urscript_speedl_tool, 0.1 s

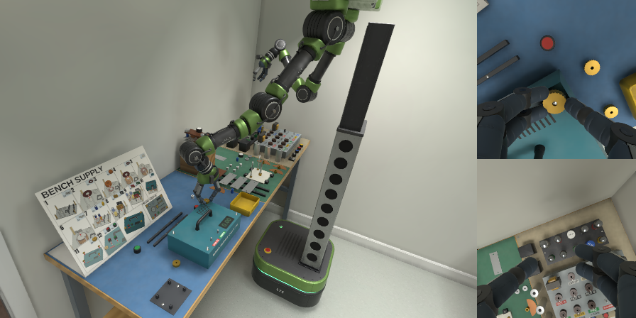R 152 313 1775, -31 93 21, 67 6 74, 42, tips 0 -30 145, 12 29 147, -12 29 146. L -72 660 891, -1 100 0, 89 1 47, 17, tips 0 18 145, 12 -17 146, -12 -16 146. Base. Camera 1556, 4 46 89, 100 -9 0

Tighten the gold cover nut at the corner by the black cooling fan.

speedl(in_tool([0.000, 0.000, 0.000, 0.00, 0.00, 0.00]), a=5) # right
rq_move(171) # right
set_thumb([0.000, 0.000, 0.000]) # right
set_index([0.000, 0.000, 0.000]) # right
set_middle([0.000, 0.000, 0.000]) # right
speedl(in_tool([-0.008, -0.007, -0.001, -0.01, 0.03, 2.08]), a=5) # left
rq_move(251) # left
set_thumb([0.000, 0.000, 0.000]) # left
set_index([0.000, 0.000, 0.000]) # left
set_middle([0.000, 0.000, 0.000]) # left
set_base([0.000, 0.000, 0.00])
